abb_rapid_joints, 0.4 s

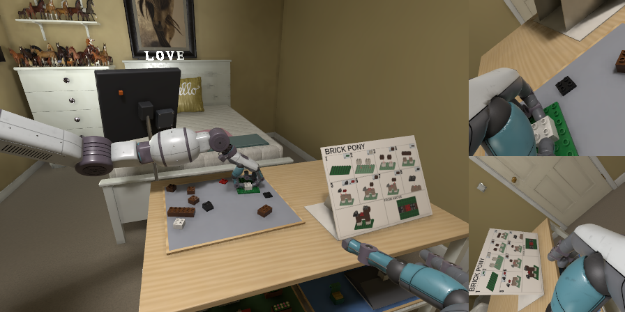R joints 16 44 27 104 80 -54 63, 668 -533 254, 52 82 -24, 76 -57 -31, 119, tips 21 -14 152, 30 130 154, 6 130 155. L joints 71 15 -43 63 42 -58 -3, 918 43 18, 2 0 -100, -86 52 -2, 13, tips 24 -35 132, 26 -81 135, 9 -56 79. Torso joints 494. Base. Camera 303 -574 541, 60 69 -40, 75 -66 0
T_ROB_R: MoveAbsJ [15.9,43.8,27.5,104.3,79.5,-54.3,62.8], vmax, fine, tool0;
T_ROB_R: g_MoveTo 119.0;
T_ROB_R: Set_thumb [21.3,-13.6,151.9];
T_ROB_R: Set_index [29.9,129.6,153.6];
T_ROB_R: Set_middle [5.8,130.3,154.5];
T_ROB_L: MoveAbsJ [70.7,14.9,-43.2,62.9,42.1,-58.3,-3.4], vmax, fine, tool0;
T_ROB_L: g_MoveTo 13.4;
T_ROB_L: Set_thumb [24.3,-34.7,132.2];
T_ROB_L: Set_index [25.8,-81.1,135.1];
T_ROB_L: Set_middle [8.6,-55.9,79.0];
Set_torso [493.9];
Set_base [0.0,0.0,0.0];

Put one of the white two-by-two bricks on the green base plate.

T_ROB_R: MoveAbsJ [16.4,44.0,27.1,104.0,79.4,-54.3,62.9], vmax, fine, tool0;
T_ROB_R: Set_thumb [21.2,-13.5,151.9];
T_ROB_R: Set_middle [5.7,130.2,154.5];
T_ROB_L: MoveAbsJ [70.7,14.3,-43.4,61.1,42.1,-57.5,-4.1], vmax, fine, tool0;
T_ROB_L: g_MoveTo 0.0;
T_ROB_L: Set_thumb [25.9,-49.4,127.4];
T_ROB_L: Set_index [28.2,-64.9,127.9];
T_ROB_L: Set_middle [8.6,-56.0,79.0];
Set_torso [492.9];
Set_base [0.0,-0.1,0.0];
